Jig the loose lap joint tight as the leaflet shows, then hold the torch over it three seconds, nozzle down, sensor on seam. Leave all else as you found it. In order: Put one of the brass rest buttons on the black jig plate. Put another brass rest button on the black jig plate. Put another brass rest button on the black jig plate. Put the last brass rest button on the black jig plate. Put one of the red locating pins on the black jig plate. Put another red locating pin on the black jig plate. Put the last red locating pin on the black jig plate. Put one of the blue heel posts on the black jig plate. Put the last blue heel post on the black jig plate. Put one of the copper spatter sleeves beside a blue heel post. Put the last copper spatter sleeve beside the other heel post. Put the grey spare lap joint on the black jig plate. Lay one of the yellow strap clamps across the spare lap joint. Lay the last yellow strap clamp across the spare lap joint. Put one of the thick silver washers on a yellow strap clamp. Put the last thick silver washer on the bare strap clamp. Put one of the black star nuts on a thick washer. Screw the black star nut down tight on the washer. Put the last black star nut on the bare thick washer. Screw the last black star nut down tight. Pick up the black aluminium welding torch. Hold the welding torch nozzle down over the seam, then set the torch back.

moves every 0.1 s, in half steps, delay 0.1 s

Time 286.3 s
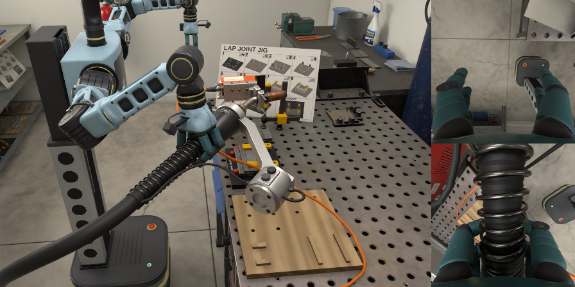C532 R490623426513599491419516557000t519493625i519505626m481505626r481494625e419610446 L468644682499600500510500401112t519566631i519434631m481434631r481566631e392599696

hold
R490474510
hold
hold
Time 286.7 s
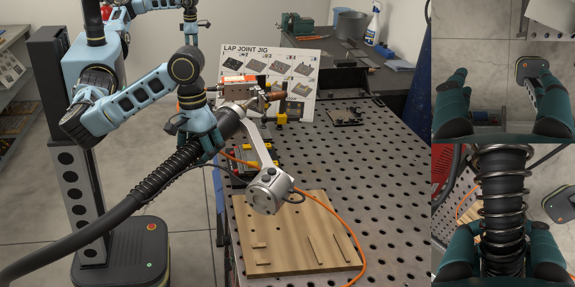C532 R490624426512599491419515556000t519493625i519505626m481505626r481494625e419610446 L468644682499600500510500401112t519566631i519434631m481434631r481566631e392599696

hold
hold
hold
hold
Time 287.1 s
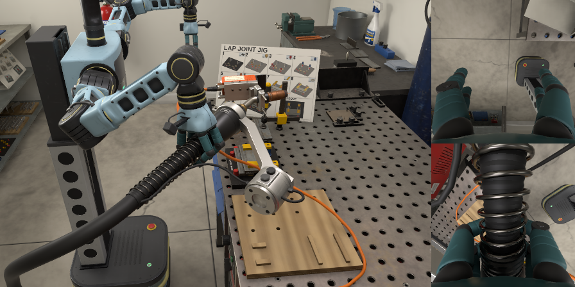C532 R490623426512599491419515557000t519493625i519505626m481505626r481494625e419610446 L468644682499600500510500401112t519566631i519434631m481434631r481566631e392599696

hold
hold
hold
hold
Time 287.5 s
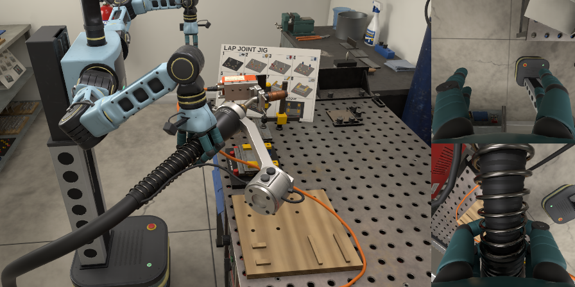C532 R490623426512599491419515557000t519493625i519505626m481505626r481494625e419610446 L468644682499600500510500401112t519566631i519434631m481434631r481566631e392599696

hold
R497476514502496500500 L492490492494496498500t500492500i500508500m500508500r500492500
R503478520502492500500 L493476476488492497500t500488500i500512500m500512500r500488500
R513478529502490498500 L494464458480486495500t500489500i500512500m500512500r500489500
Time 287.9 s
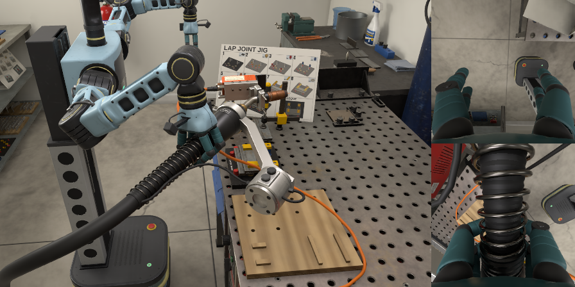C532 R491623427513599491419515556000t519493625i519505626m481505626r481494625e419610446 L468643681500600499511499401107t519561631i519438631m481438631r481562631e392599696

R518480535504486498500 L497454444472482495500t500490500i500511500m500511500r500489500
R526480543504484498500 L499446424464476492500t500493501i500511502m500511502r500489502
R532480549504482498500e528478511 L502438408454472490500t500497500i500503500m500503500r500497500
R536480552504480498500e531478513 L502438402448468490500t500493500i500511500m500511500r500489500
